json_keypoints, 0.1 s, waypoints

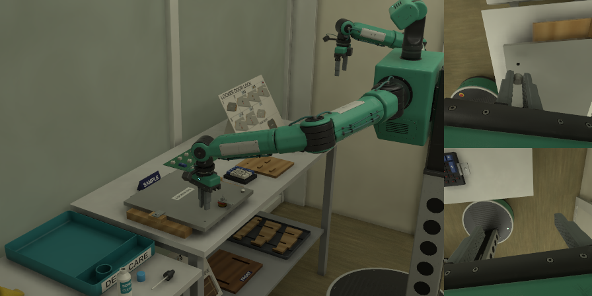R 434 -427 1188, 0 0 -100, 0 -100 0, 110. L 552 704 971, 0 -1 -100, 94 -33 1, 14. Base. Camera -286 2186 1887, 43 -82 -38, -89 -46 0
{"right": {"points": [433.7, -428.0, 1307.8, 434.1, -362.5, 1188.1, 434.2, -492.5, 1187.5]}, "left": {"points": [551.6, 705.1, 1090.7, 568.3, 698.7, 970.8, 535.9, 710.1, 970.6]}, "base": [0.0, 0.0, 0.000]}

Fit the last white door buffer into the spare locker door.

{"right": {"points": [434.3, -427.9, 1307.5, 434.2, -363.0, 1187.5, 434.2, -493.0, 1187.6]}, "left": {"points": [551.3, 705.5, 1074.1, 565.5, 700.6, 954.2, 538.5, 710.1, 954.1]}, "base": [-0.4, 0.2, 0.000]}
